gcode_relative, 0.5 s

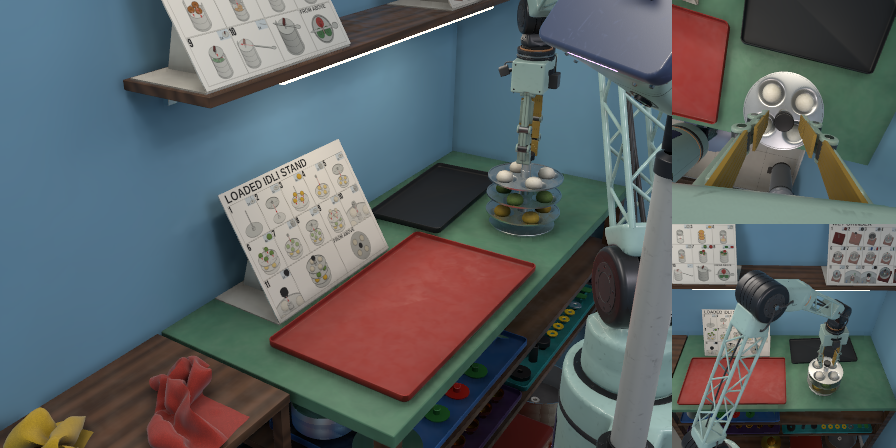R 455 -565 1028, 0 -1 -100, 9 -100 1, 61. Camera -175 1226 1715, 51 -74 -43, -83 -56 -2

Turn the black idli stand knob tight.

G91 G1 X0.0 Y-0.1 Z14.0 A0.2 B0.0 C0.0 S70.5
